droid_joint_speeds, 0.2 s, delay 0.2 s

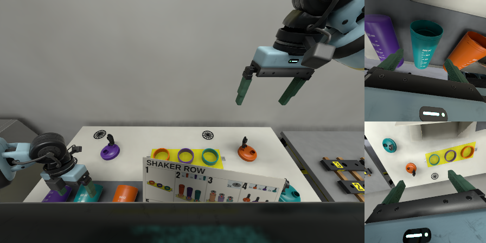R joints 110 44 -67 110 -70 115 -109, 374 -215 425, 0 0 -100, 0 100 0, 110. L joints 101 82 -116 128 -92 84 41, 233 385 115, -31 0 -95, -6 -100 2, 106. Torso joints 512. Base. Camera 101 0 615, 71 0 -71, 0 -100 0

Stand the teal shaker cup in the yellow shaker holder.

[0.00, 0.00, 0.00, 0.00, 0.00, 0.00, 0.01, 0.00, 0.00, 0.01, 0.00, 0.00, 0.00, 0.00, 0.00, 0.04, 0.000, 0.000, 0.000, 0.00]
